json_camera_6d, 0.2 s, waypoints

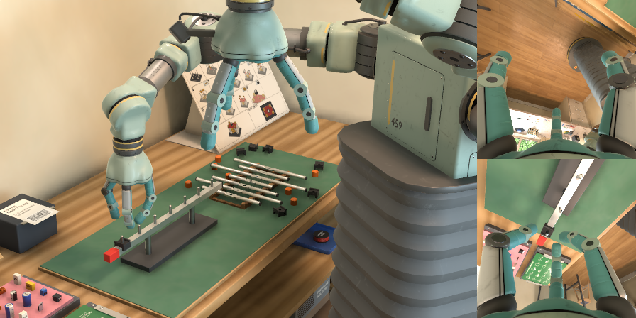R -218 120 1620, -1 92 40, 84 22 -49, 31, tips 0 -43 147, 11 7 148, -12 7 148. L 13 -50 1041, -1 92 40, -38 -37 85, 142, tips 0 82 147, 71 -41 147, -71 -41 147. Base. Camera 906, 1 -92 -40
{"right": {"position": [-0.218, 0.120, 1.620], "rotation": [0.537, -0.332, 0.776, 0.844, 0.224, -0.488], "gripper": 0.031, "thumb": [0.000, -0.043, 0.147], "index": [0.011, 0.007, 0.148], "middle": [-0.012, 0.007, 0.148]}, "left": {"position": [0.013, -0.050, 1.041], "rotation": [-0.925, 0.147, -0.351, -0.380, -0.374, 0.846], "gripper": 0.142, "thumb": [0.000, 0.082, 0.147], "index": [0.071, -0.041, 0.147], "middle": [-0.071, -0.041, 0.147]}, "base": [0.000, 0.000, 0.000]}

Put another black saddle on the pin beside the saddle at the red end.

{"right": {"position": [-0.172, 0.080, 1.660], "rotation": [0.507, -0.340, 0.792, 0.862, 0.212, -0.461], "gripper": 0.028, "thumb": [0.000, -0.041, 0.146], "index": [0.011, 0.007, 0.147], "middle": [-0.011, 0.007, 0.147]}, "left": {"position": [0.014, -0.051, 1.041], "rotation": [-0.925, 0.146, -0.352, -0.381, -0.374, 0.846], "gripper": 0.142, "thumb": [0.000, 0.082, 0.147], "index": [0.071, -0.041, 0.147], "middle": [-0.071, -0.041, 0.147]}, "base": [0.000, 0.000, 0.000]}
